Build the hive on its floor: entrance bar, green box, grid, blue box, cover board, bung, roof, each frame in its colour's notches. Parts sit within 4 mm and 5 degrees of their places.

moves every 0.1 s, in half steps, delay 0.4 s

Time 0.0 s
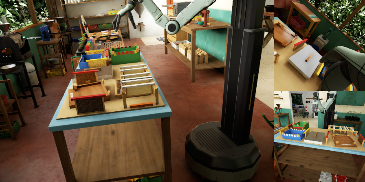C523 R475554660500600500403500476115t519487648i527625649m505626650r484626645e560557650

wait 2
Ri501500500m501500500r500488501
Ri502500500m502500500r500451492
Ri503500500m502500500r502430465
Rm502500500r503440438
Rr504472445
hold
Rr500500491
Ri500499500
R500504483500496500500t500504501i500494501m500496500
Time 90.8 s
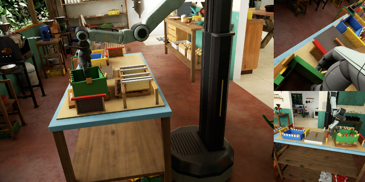C523 R410608577510594469471533590038t520527648i531585650m509585650r486549579e499553593

R500454500
R500438500
R501428502t500501500i500498500m500498500
R499424503t500504500i500495500m500495500
R498430511502500499500
R497460544507502502500t500504500
R496492576511506502500m500498500
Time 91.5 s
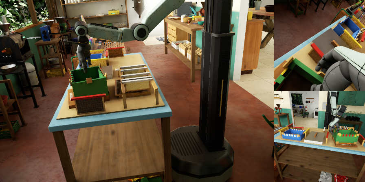C523 R410599577510595469471533590038t520527648i531585650m509585650r486549580e498552593

R495510596514508503500t500509498i500495499m499495498r500500498
R495516600515508505500t500501500i500499500m499500500r500500501
R497518599515506505500i500501500m500502500r500500501
R498518597516506503500r500500501
R500518598516508503500
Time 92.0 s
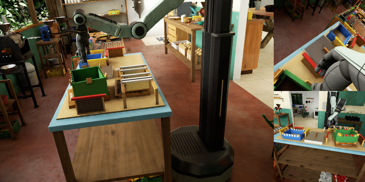C523 R410586587508596473473528592029t520532648i531580650m508579650r486549580e496550595

R502518597517508504500
R505518599517508504500
R503516599516508503500
R505516599516508503500
R506518596518508502500
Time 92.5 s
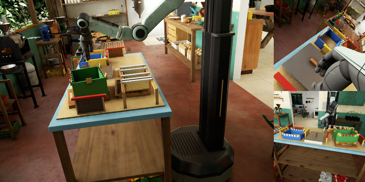C523 R408590615503599486479514597027t520533648i531580650m508580650r486549580e499555605

R508518595518508502500
R509516597516506503500
R509516593516506503500
R510516584514508503500
R507512566511506502500
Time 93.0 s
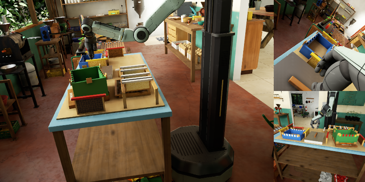C523 R409595640500600499485501599028t520533648i531580650m508580650r486549580e501559614

R505508543509502501500
R503504520
R502500506503502501500
hold
R499500498
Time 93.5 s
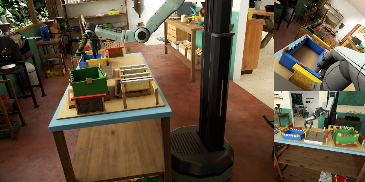C523 R412599667499599514492486599028t520533648i531580650m508580650r486549580e504561622

R499504498
R499516498500498500500
R499532496502496499500
R499538496
R499534498
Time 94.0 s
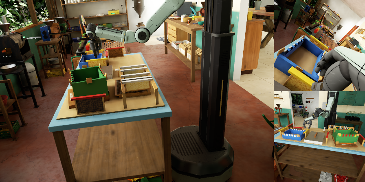C523 R412600669499599516493484598028t520533648i531580650m508580650r486549580e504561622

R500518500
hold
R501498502501500502500
Rt500501500i500499500m500499500
R500500500t500504500i500496500m500495500
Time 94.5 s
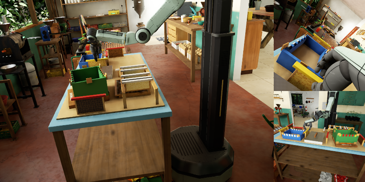C523 R412607669499599517491483598028t520533648i531580650m508580650r486549580e505562622

hold
Rt500504500i500496500m500495500
Rt500503500i500495500m500495500
Rt500503500m500495500
Rt500503500i500495500m500498500
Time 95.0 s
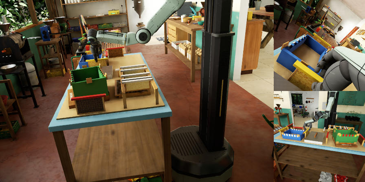C523 R412608669498598517491483598025t520534648i531579650m508579650r486549580e505563622

Rt499500500i500499500
Rt500504499i500498499m500498499r500500499
Rt500509497i499497498m500496498r500500496
Rt501512497i499495499m499494498
Ri499496499r500500496
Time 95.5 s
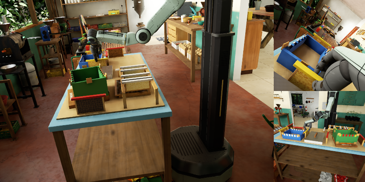C523 R412608669498598517491483598016t520538649i531573650m508572650r486549580e505563622

Ri499495499r500500497
Rr500500497
Rr500501497
R500496500t501512496i499494498m500494497r500501497
R500476500t501515496i499493498m500493497r500501497
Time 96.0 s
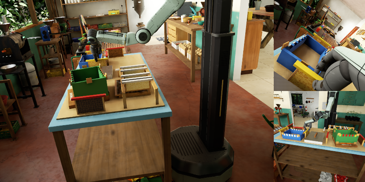C523 R412608669498598517491483598014t520539648i531572650m508572650r486549576e505563622

R500454500t501515495i499492497r500501497
R500436500t501516495m500492497r500501497
R502430499r500501498
R500428500
R499430498
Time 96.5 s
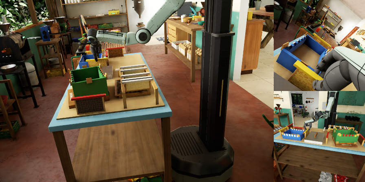C523 R412606669498598517491483598013t520539648i530572650m508571650r486550571e505563622

R499438485499492498500
R500450470499480498500
R499468458500470500500
R499478451500466500500
R499484447500464500500
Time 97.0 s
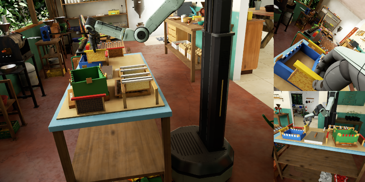C523 R412588669498598517491483598013t520539648i530571649m508571650r486551568e502560622

R497484448500464500500
R497486448498464501500
R499484447497464499500
R502484448499464498500
R499484447498464501500
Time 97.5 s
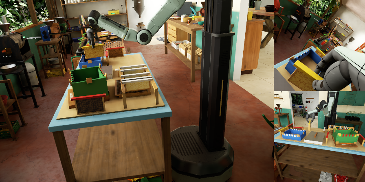C523 R411578657494599516465483592013t520539648i530571649m508571650r486551568e507565618

R499486447498464501500
R501484446500462500500
R502482448500462500500
R502484448497464499500
R502484448497464499500
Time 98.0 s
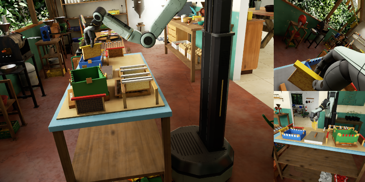C523 R411574643489599513436484575013t520539648i530571649m508571650r486551568e512569616

R502484448497464499500
R502484448498464501500
R502484448500464500500
R502484448499464498500
R502482448497464499500
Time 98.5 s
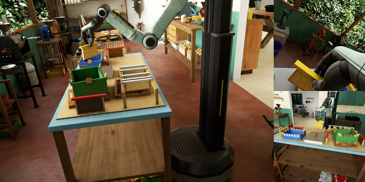C523 R411570629486599509416484551013t520539648i530571649m508571650r486551568e515571614

R504482447497464499500
R504484447500462500500
R504484447500462500500
R504486447497464499500
R504490447497464499500
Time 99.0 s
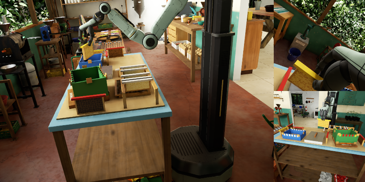C523 R411566613485599503402485516013t520539648i530571649m508571650r486551568e514571613

R504494449499464498500
R506498449499464498500
R506502449497464499500
R506502447498464501500
R506502447500464500500
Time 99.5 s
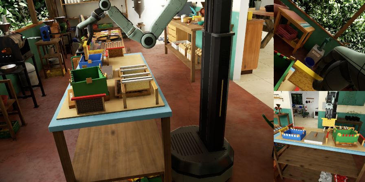C523 R413562598485599498403485481013t520539648i530571649m508571650r486551568e512569613

R506502447500464500500
R506502449499464498500
R508502448499464498500
R508502448498462501500
R508506448498462501500
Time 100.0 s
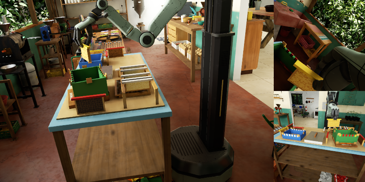C523 R414562583488599493415486449013t520539648i530571649m508571650r486551568e509566611

R508506448499464498500
R508506448499464498500
R508506448500464500500
R510506447500464500500
R511506449500464500500
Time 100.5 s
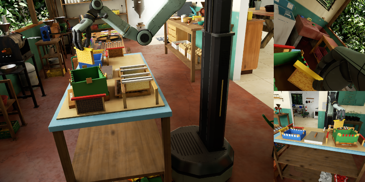C523 R416564569491599490438486422013t520539648i530571649m508571650r486551568e505562608

R511504449500464500500
R510504447500464500500
R510506447500464500500
R511506449500464500500
R511508449500464500500
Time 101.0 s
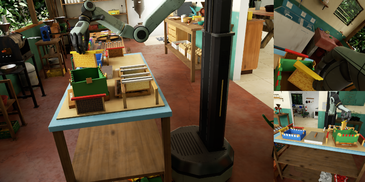C523 R419566554496599488469487406013t520539648i530571649m508571650r486551568e499556603

R513508448500464500500
R512510451500466500500
R510512453500468500500
R508510465500476500500
R506506476500484500500
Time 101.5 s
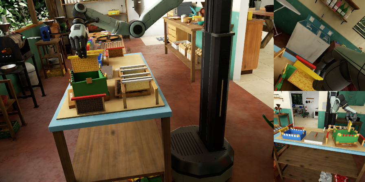C523 R422567541500599488499488401013t520539648i530571649m508571650r486551568e494546595

R503502490500492500500
R501500497t502516495i499494498m499491496r500501499
R500498500498500501500
hold
hold
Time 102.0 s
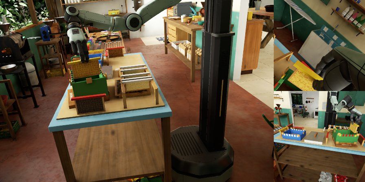C523 R425571529504599489528488405013t520539648i530571649m508571650r486551568e489535588

R505516502501498502500
R508534504501496502500
R507554502
R502564499498500501500
R501566502493500498500
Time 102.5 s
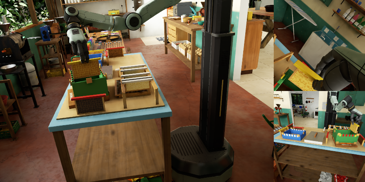C523 R425571528504599488530488405013t520539648i530572650m508571650r486552567e489535588

R500560504488500496500
R498544505488500496500
R498526505489500498500
R499510503
hold
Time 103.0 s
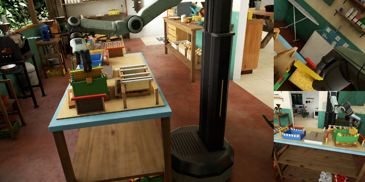C523 R426585528504599486531486406013t520539648i530572650m508571649r486552567e491540589

hold
hold
R500504500500498500500
R500508500499496498500
R501512497
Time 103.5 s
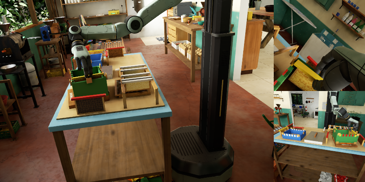C523 R426592529506598479531478407013t520539648i530572650m508571649r486552567e491540591

R499514498t500513497i500495499m500494498
R500508500t500504499i500498500m500498499
Rt500499500i500501500m500501500
hold
Rm500501500
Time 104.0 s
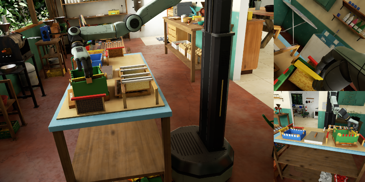C523 R426593529507597479533478408013t520539648i530572650m508571649r486552567e490537591

Rt500500499i500501500m500501500
Rt500498500i500503500m500504500r500499502
Rm500503500
Rt500499500m500503500
Rm500503500
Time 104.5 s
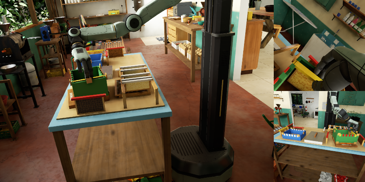C523 R426595529507597479532478408016t520537649i530573650m508572650r486552567e489537591

hold
Rm500503501
Rm500504501
R500496500t500498500i500502500m500506501
R500478500t500497500i500503500m500509501r500498505
R496460508503500501500i500503500m500509501r500498507
R485460540503504503500m500502500r500498508
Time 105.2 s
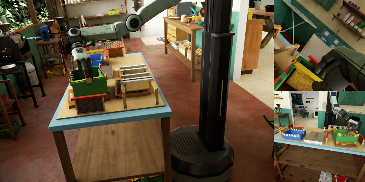C523 R426595529507597479532478408019t520536648i530575650m508574649r486551569e489537591

R474468574506508504500i500501500m500498500r500499506
R469478593507512506500
R467482595507512506500m500498500
R467484594507512506500
R469484593509510507500
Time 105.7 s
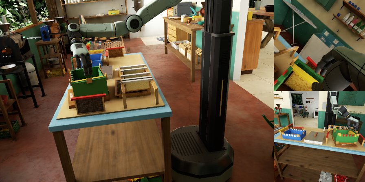C523 R425589530506598480533479408028t520533648i530579650m508583650r486549575e490539593

R471484594509510507500
R474486595508512505500
R474498597508512505500r500500501
R474510597508512505500
R476526590508510505500
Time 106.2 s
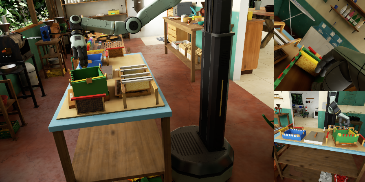C523 R415583558497599486522487403027t520533648i530579650m508580650r487548579e489542605

R479542581508510505500
R485560563508508504500
R490570548505506502500
R493560533503504503500
R495540521503502503500
